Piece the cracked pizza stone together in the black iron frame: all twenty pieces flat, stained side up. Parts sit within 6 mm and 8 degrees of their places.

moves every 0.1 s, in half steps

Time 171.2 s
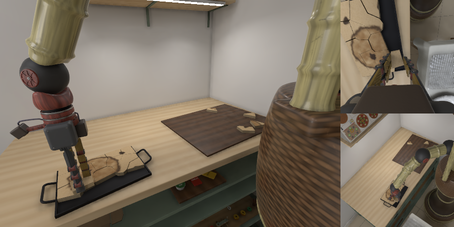C521 R436578336500600501541501409037e502426328

hold
hold
hold
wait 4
R502496500
hold
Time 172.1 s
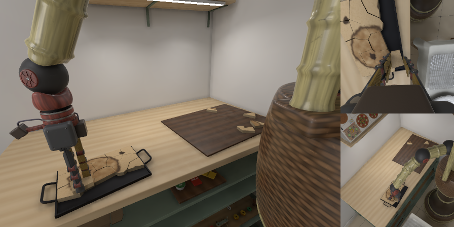C521 R435578336500600501541501409037e502426328

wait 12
R503496497
hold
R499484494
R501496498
hold
hold
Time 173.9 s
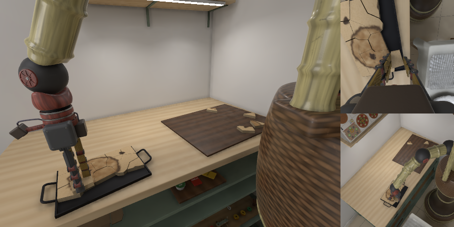C521 R436578336500600501541500409037e502427328

hold
hold
R504496499
hold
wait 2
R502496500 B500500501
